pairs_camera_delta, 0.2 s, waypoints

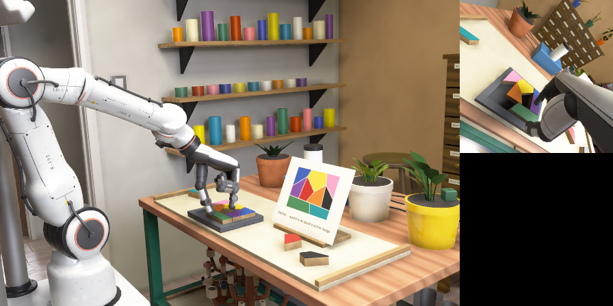R -25 152 1345, 15 99 7, 84 -16 52, 31, tips 21 30 177, 21 101 179, 9 63 94, -14 58 84, -31 58 76. Base. Camera 483, -4 -98 -20

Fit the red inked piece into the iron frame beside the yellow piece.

position x=+31 y=+4 z=-30 rotation rx=+1.4 ry=+4.4 rz=+1.8 grip=+9 thumb thumb_x=+0 thumb_y=-5 thumb_z=+0 index index_x=+0 index_y=+7 index_z=+0 middle middle_x=+0 middle_y=+0 middle_z=+8 ring ring_x=+0 ring_y=+0 ring_z=+6 little little_x=+1 little_y=-4 little_z=+5 | base forward=+0 left=+0 turn_left=+0.0
